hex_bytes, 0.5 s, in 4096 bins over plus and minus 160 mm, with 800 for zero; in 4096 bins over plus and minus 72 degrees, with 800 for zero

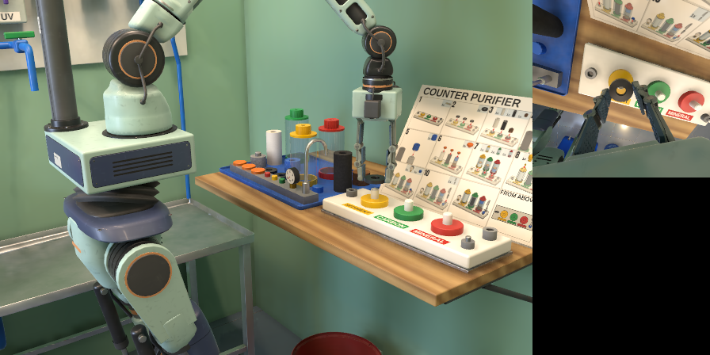R 230 367 1219, 0 100 -1, 92 0 -40, 47. Base. Camera 479, -1 29 96, 100 3 0

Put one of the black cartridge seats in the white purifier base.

8017FA881800800800BA8800800800
